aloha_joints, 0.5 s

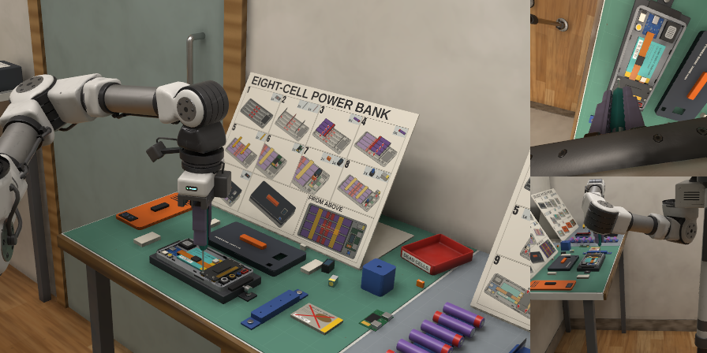R joints -62 103 69 127 67 98 -25, 590 -26 950, 0 0 -100, 69 73 0, 14. Torso joints 537. Base. Camera 132 -912 1466, 51 77 -38, 84 -53 3
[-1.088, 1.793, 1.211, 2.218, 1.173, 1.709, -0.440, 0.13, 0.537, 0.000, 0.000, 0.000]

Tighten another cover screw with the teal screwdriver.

[-1.082, 1.784, 1.211, 2.217, 1.181, 1.719, 0.758, 0.00, 0.538, 0.000, 0.000, 0.000]
